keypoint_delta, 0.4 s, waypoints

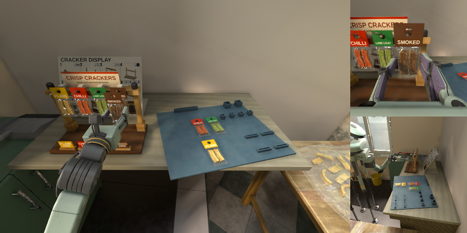R -213 311 443, 0 0 100, 100 1 0, 57. Base. Head -20 36. Camera 492, 0 59 81, 100 0 0

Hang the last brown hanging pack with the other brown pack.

R500502517505500500496498500 B500500500 E499500
